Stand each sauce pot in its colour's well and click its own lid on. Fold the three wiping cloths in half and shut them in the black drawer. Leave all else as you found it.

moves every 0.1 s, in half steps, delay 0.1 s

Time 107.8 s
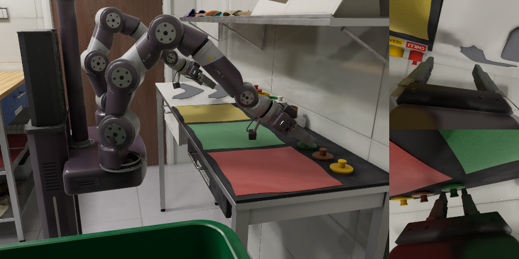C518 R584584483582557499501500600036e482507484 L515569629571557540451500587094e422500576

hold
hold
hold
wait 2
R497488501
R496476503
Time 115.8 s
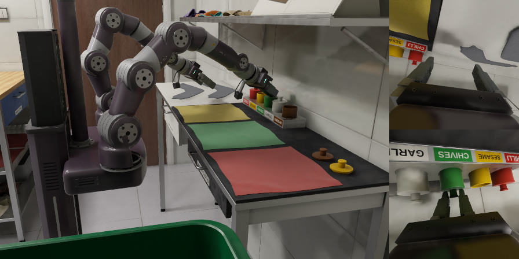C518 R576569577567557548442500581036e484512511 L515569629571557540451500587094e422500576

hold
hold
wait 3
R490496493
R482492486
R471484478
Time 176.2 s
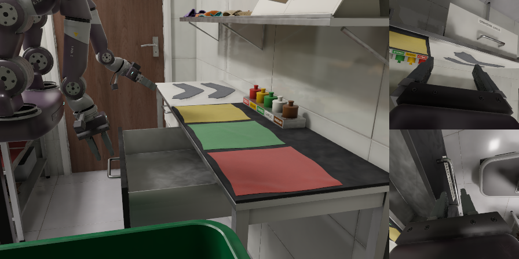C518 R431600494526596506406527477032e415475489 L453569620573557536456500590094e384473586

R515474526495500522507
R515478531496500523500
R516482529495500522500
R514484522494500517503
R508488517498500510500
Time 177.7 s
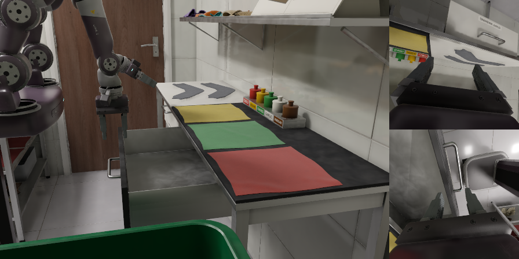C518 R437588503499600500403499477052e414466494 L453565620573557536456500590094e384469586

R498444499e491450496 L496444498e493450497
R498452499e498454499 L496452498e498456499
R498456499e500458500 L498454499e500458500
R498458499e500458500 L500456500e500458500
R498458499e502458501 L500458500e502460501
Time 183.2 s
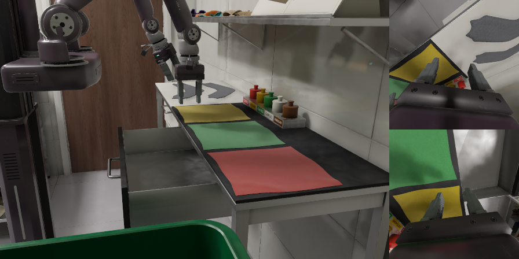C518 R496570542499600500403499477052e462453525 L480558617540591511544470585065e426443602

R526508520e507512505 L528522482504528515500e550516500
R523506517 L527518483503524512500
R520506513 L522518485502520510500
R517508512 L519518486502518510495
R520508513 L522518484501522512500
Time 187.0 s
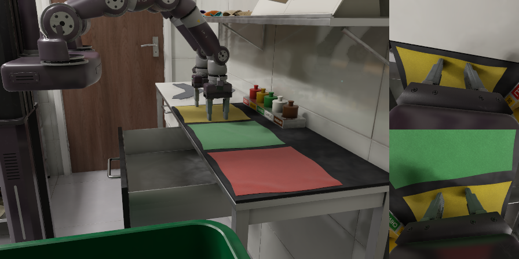C518 R520588553500600500403500477052e476481531 L510588606500600500597500523051e460482599

R498506499
R498506499502500501500
R497504501502500501495 L496504500500500500496
R498504499500500500500
L498504499
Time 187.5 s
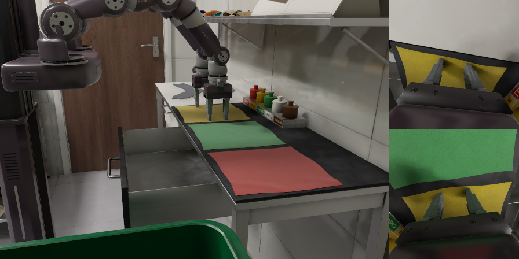C518 R520589553499600500403499477048e476482531 L510588606500600500597499523047e460482599

hold
R500504500501500498493 L498504499499500502494
hold
hold
hold
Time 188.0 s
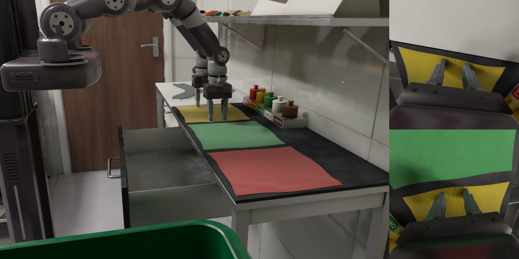C518 R520589553500600500403500477042e476482531 L510588606500600500597500523041e460482599

R500502500500500500494 L497506501500500500494
hold
R500504500501500498500
L496504500
R500504500501500498494 L496504498500500500493
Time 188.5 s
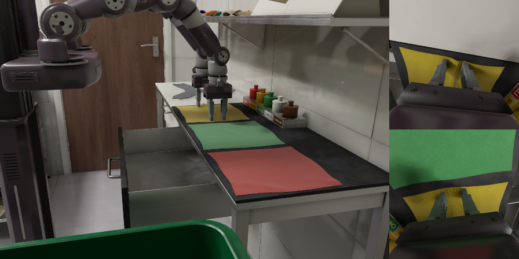C518 R520589553499600500403499477037e476482531 L510588606500600500597500523036e460482599

hold
L498504499
R502502501
R502502501500500500493 L498506499499500502494
R500504500
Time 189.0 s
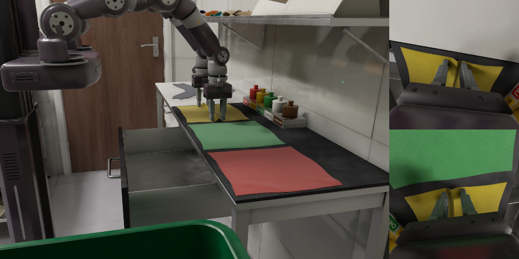C518 R520589553500600500403500477025e476482531 L510588606500600500597500523025e460482599

L497504501
hold
R500504500501500498494 L498504499500500500494
hold
hold
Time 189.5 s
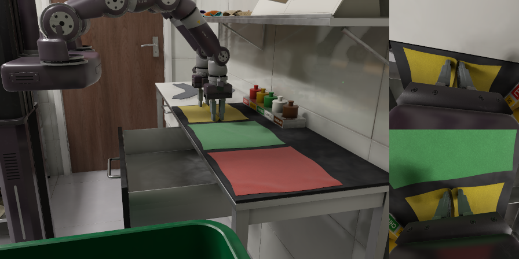C518 R520589553500600500403500477020e476482531 L510588606500600500597500524019e460482599

R500502500 L496506498
R500502500500500500493 L496506498500500500494
R500504500
L497504501
hold
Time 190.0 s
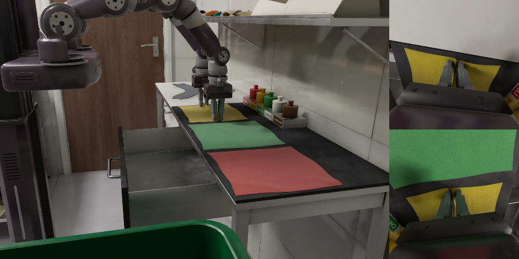C518 R520589553499600500403499477014e476482532 L510588606501600500597499524014e460482599

R500504500501500498493 L498504499499500502493
R500504500501500498493 L498506499500500500493
L496506498500500500495
L496504498
hold
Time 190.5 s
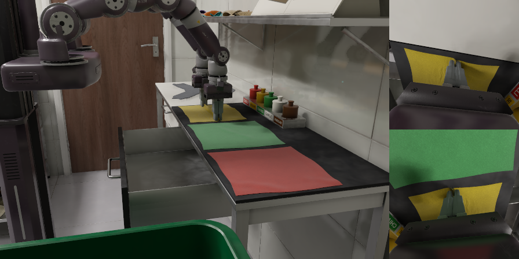C518 R520589553500600500403500477005e476482531 L510588606501600500597499524002e460482599

hold
L496506500
R498502499
hold
R498504499 L496504500
hold
hold
L496506500
hold
hold
hold
L496504500
hold
L496506500
hold
hold
hold
R498506499 L496504500
hold
R498504499 L496506500
hold
hold
hold
hold
hold
L496504500
hold
L496506500
hold
hold
hold
hold
L496504500
hold
L496506500
hold
hold
hold
hold
hold
L496504500
hold
L496506500
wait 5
L496504500
hold
hold
R496498498 L494500499
R495494498 L492494499
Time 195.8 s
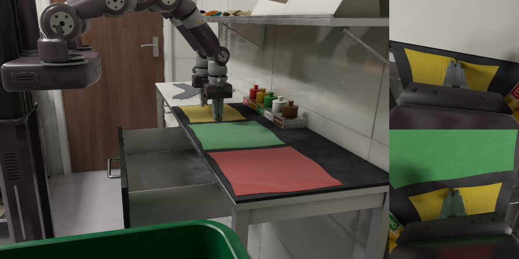C518 R520589553500600500403500477005e476482531 L510588606501600500597500523002e460482599

R492484499500500500495 L490486498
R488474497 L488474497500502500500
R485466495 L486466496
R485462495 L485462495
R482460496 L482460496
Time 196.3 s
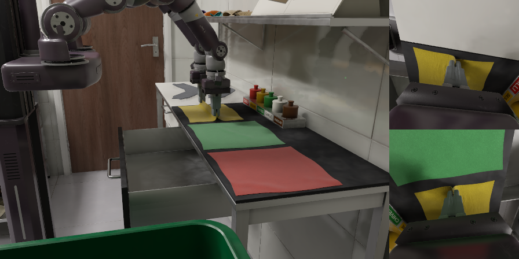C518 R518583553500600500403500477003e474477531 L508582605500600500597500523002e459476599

R478462495 L480460496499500502500
R476462494 L476462494
R475462493 L473464492
R473464492 L473464492
R471464492 L472462494
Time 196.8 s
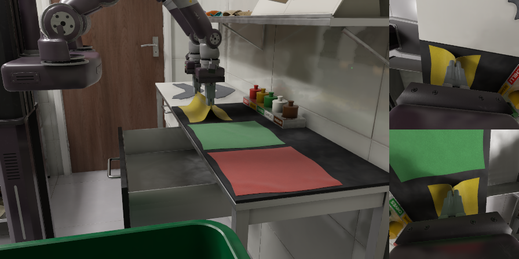C518 R512573552500600500403500477003e469466530 L502572604500600500597500523002e454466598

R472464494 L472464494
R472464494 L470464493
R471466492 L471466492
R469468491 L471468492
R468470493 L470470493
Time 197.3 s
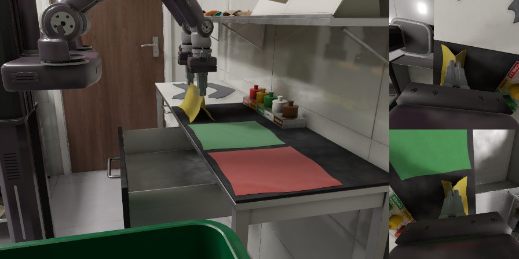C518 R505564550500600500403500477003e463456528 L495563602500600499597500523002e447456597

R470470493 L472470494
R476476494 L476474494
R480480496 L480480496
R486486496 L486486496
R492490499 L490492498
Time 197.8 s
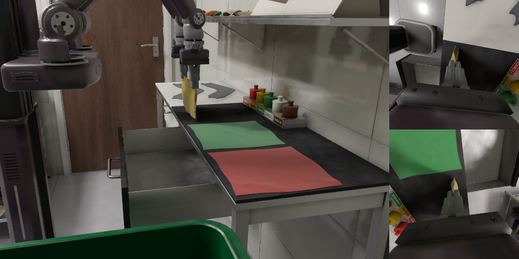C518 R499558548500600500403500477003e458449526 L489557601500600499597500523002e442449596

R495496498
R496498498
L498498499
hold
hold
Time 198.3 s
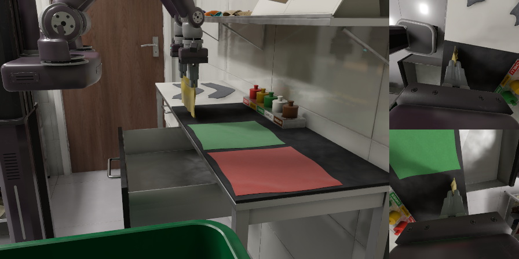C518 R498557548500600500403500477003e457448525 L488556601499600499597501523002e441448596

hold
hold
hold
hold
hold
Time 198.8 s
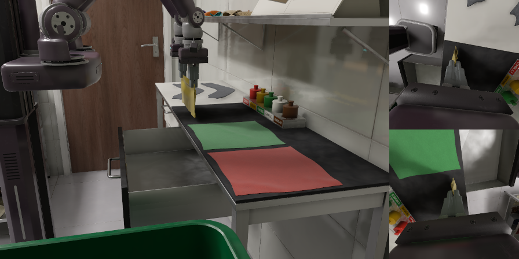C518 R498557548500600500403500477003e457448525 L488556601499600499597501523002e441448596

hold
hold
hold
hold
hold
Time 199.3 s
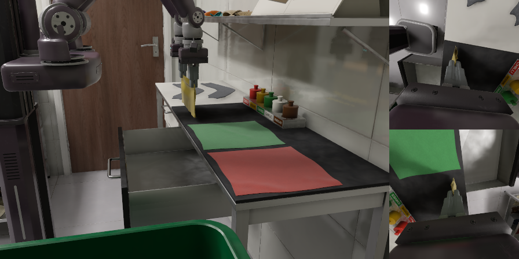C518 R498557548500600500403500477003e457448525 L488556601499600499597501523002e441448596

hold
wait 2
R494498493 L493498495
R490498489 L490498489
R484498482 L485498480
R479498473 L479498473
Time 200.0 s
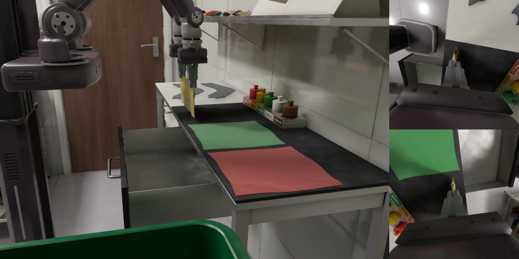C518 R497557547500600500403500477003e456447525 L487556599500600499597501523002e440447595

R473498466 L471498466
R469498462 L467498460
R465500456 L465498456
R464500453499500502500 L465498456500500500500
R467500455 L467498455
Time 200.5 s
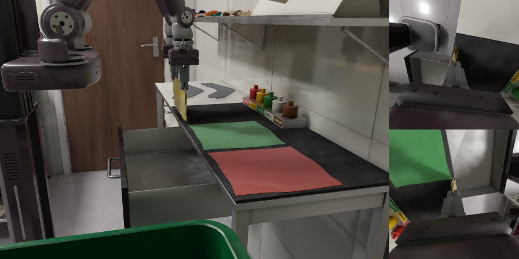C518 R490557537500600500403500477003e453443520 L479556589500600500597500523002e436444590

R469502456 L470500454501500498500
R475506452 L475506452
R484510452 L485508450
R494512449 L494512449
R499516447 L499516447
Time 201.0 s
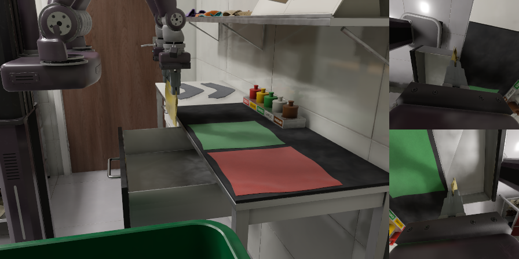C518 R484559524499600500403500477003e451440514 L473557576500600501597499523002e434443583

R499518447 L501518448
R499518447 L499518447
R501516448 L499516447
R501516448 L500518450
R500518450 L501520452
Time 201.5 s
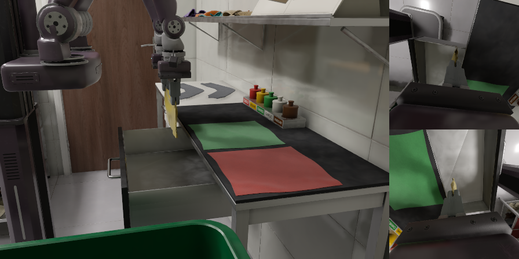C518 R484564510499600501403499477003e455442506 L474563562500600501597500523002e436447574

R501524457 L501524457
R505532469 L503530469
R504538482 L505538483
R505544493 L505546493
R506550501 L504550500
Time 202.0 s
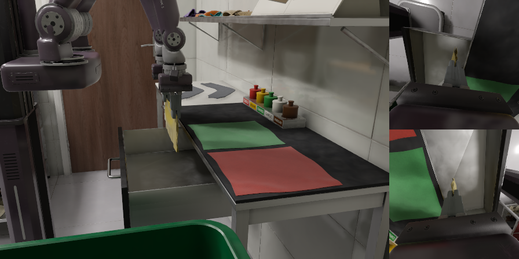C518 R485573501499600500403499477003e461448500 L475571553500600501597500523002e440454567

R507552503 L505552502
R505552502 L507552503
R505550502 L507550503
R505546502 L505548502
R505538504 L503540503
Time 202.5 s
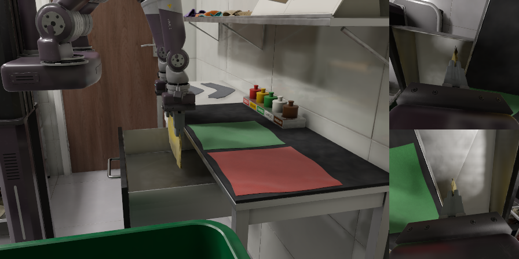C518 R488587501499600500403499477003e470460500 L477586553500600500597500523002e447465565

R503530503 L503530503
R501520503 L501520503
R499510502 L499512502
R499504502
hold
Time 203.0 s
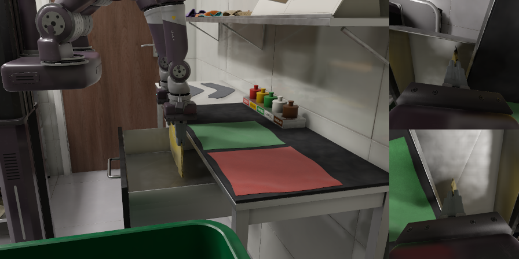C518 R489594502499600500403499477003e474467501 L478593554500600500597500523002e450472564

hold
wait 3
R497496503
hold
hold
hold
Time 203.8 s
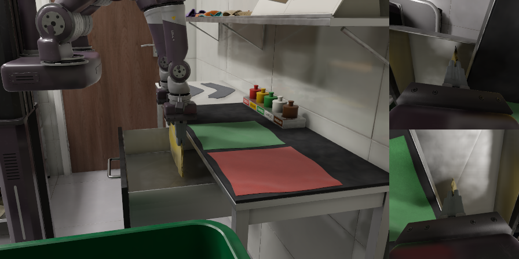C518 R489594502500600500403500477003e474468501 L478593554500600500597500523002e450472564

hold
hold
hold
hold
R496502500 L496502500
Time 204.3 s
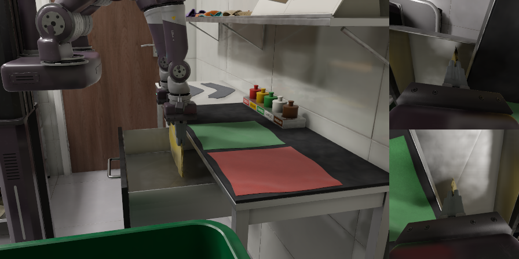C518 R489594502499600500403500477003e474468501 L478593554500600500597500523002e450472564

R492506499 L494508499
R487512499 L487514499
R481516498501500498500 L483516499
R477520497 L477520498
R476520496 L473520497
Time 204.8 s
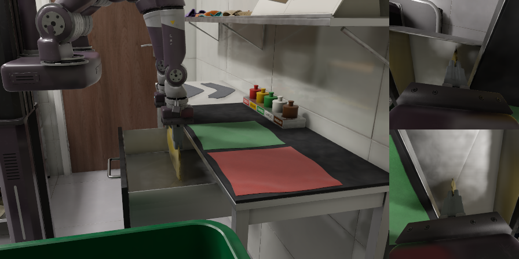C518 R486597501500600500403500477003e475470501 L476596553500600500597500523002e450474563

R474518495 L474520495
R472518494 L474520495
R474520495 L474518495497500501500
R476520496 L474518495
R476518496 L476518496
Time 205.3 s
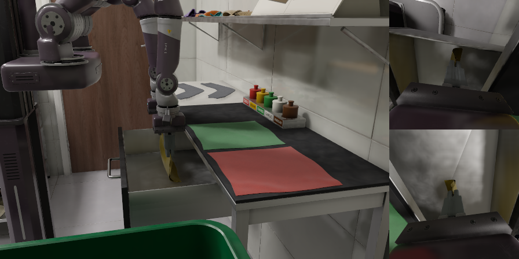C518 R479603500500600500403500477003e476475499 L469602552500600500597500523002e450478561

R474518495 L473520497
R473520497 L473520497
R475520498 L476520496
R476522496 L476522496
R476522496 L476522496
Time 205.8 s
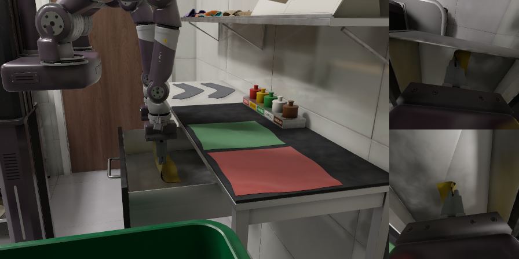C518 R473609498500600500403500477003e477480498 L463608550500600500597500523002e449482558

R477522497 L476522496
R476522496 L478520495
R476522496 L477520497
R477520497 L477522497
R477518497 L477520497
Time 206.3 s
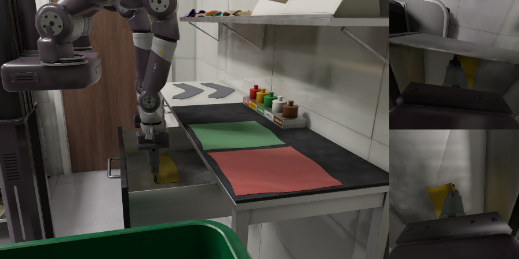C518 R467615497500600500403500477003e478488496 L457614549500600500597500523002e448487555

R480516496 L480516496
R486512498 L486512498
R489508500 L492508499
L496502500
hold
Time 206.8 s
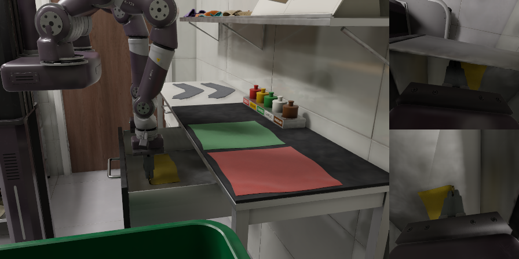C518 R463619496500600500403500477003e478493495 L453618548500600500597500523002e444492554

L497498501
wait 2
R496498500 L494498499
R489496500 L489498500
R486496498 L486496498
R484496497 L484496497
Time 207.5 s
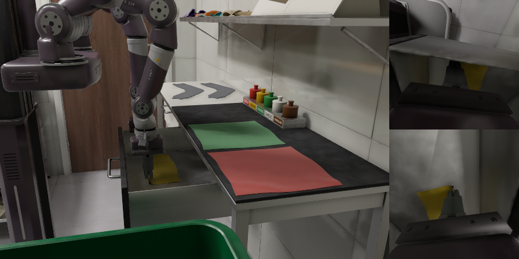C518 R462619496500600500403500477003e478493495 L452618548500600499597500523002e443492553

R484496497 L484496497503500499500
R484496497 L483496499
R487496499 L486496498
R489496500 L489496500
L491498500
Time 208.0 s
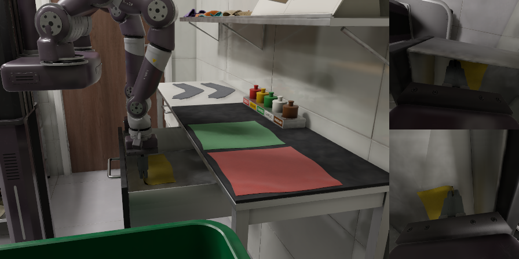C518 R459618495500600500403500477003e477493494 L449617547500600501597500523002e442490550

L496498500
hold
hold
R497498501500500500517 L499500502500498500517
R497498501
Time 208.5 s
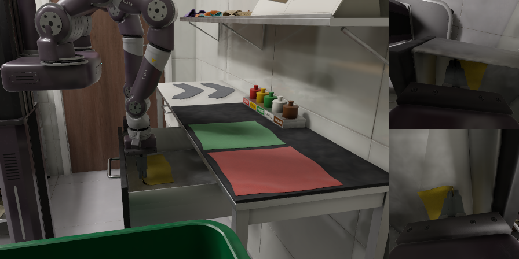C518 R458618495500600500403500477004e477493493 L448617547500600501597500523007e442490550

L497498501
hold
hold
hold
R497490501 L499490502
R497480501 L499480502498502499500
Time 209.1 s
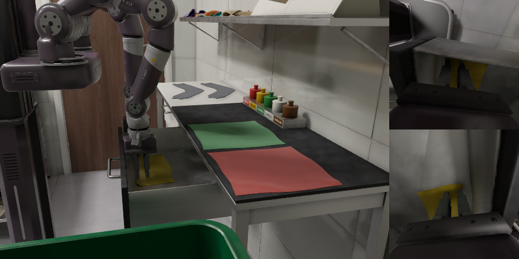C518 R458618495500600500403500477020e477493493 L448617547500600501597500524019e442490550

R499468502 L499468502
R501456503 L501458503
R507450503 L507450503
R512448503 L511448505
R514446504 L515448505
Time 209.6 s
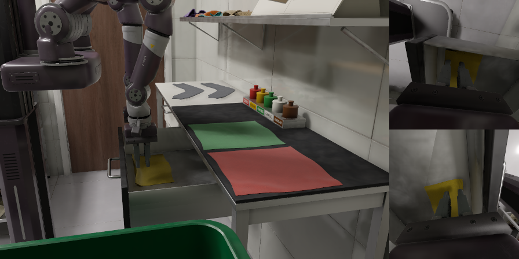C518 R459608495500600500403500477020e475484494 L449606547501600500597500523019e441481552

R515446505 L513448506
R513450506 L511452505
R509456504e492472503 L511458505e492464514
R507468503e496468505 L507470505
R505480502 L505480504
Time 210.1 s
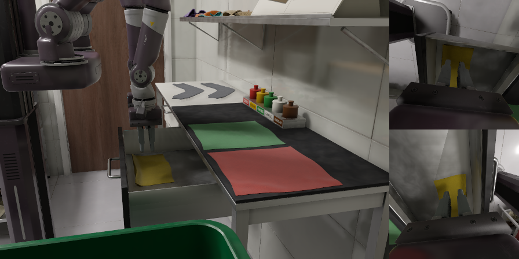C518 R463595496500600500403500477020e472469495 L453594548500600500597500523019e442469554

R501490503 L501488503
hold
hold
hold
B500497500
B500488500
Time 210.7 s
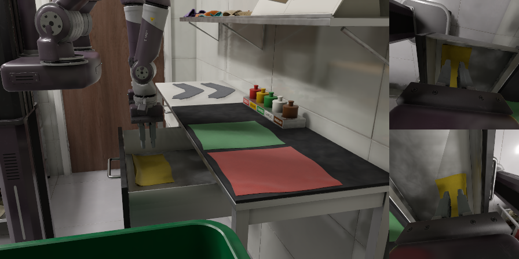C518 R464593496500600500403500477020e471466496 L454592548500600500597500523019e441467556

B500476500
R501500494500500500500 L501500494 B500463500
B500453500
B500445500
B500440500
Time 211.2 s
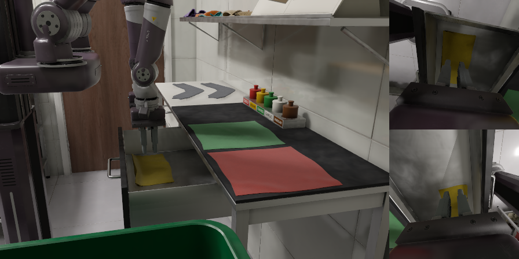C518 R467593482500600500403500477020e475466481 L457592534500600500597500523019e444467541

B500438500
B500439500
B500443500
B500449500
B500457500
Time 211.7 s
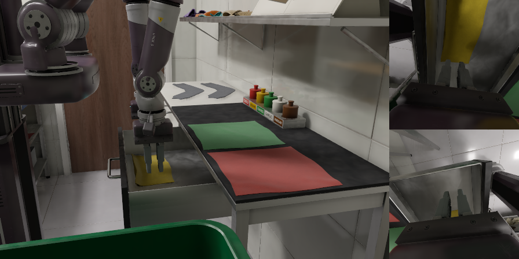C518 R475593450500600500403500477020e482466450 L465592502500600500597500523019e452467510

B500469501
B500481500
hold
hold
hold
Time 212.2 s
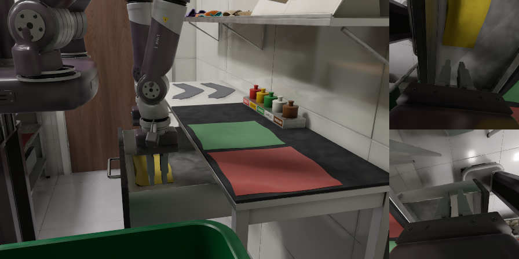C518 R478593436500600500403500477020e485466436 L468592488500600500597500523019e455467496

hold
hold
hold
hold
hold
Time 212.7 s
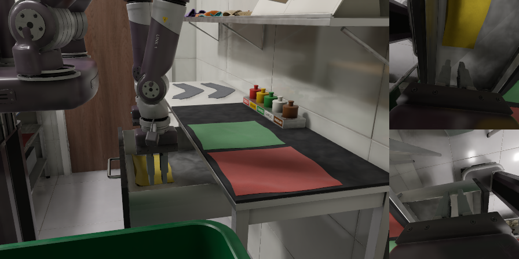C518 R478593436500600500403500477020e485466436 L468592488500600500597500523019e455467496

R502492510500500500503 L502494510500500500503
R508486517500500500507 L508488517500500500507
R516480529 L514480528
R523474538500500500506 L520474539500500500507
R530464550 L527466553
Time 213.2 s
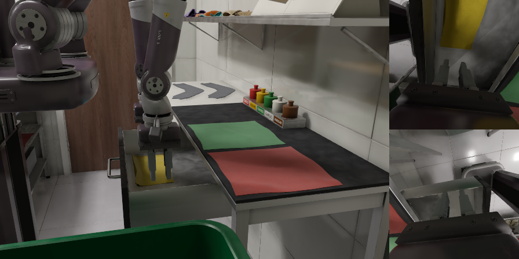C518 R480591439500600500403500477027e484464440 L470590491500600500597500523026e456465499

R538458558500500500507 L534460561500500500507
R542456564 L539460565
R546460564500500500504e470474539 L544464565500500500503e505486533
R553470563 L554476565
R560482561500500500503 L561488564500500500503
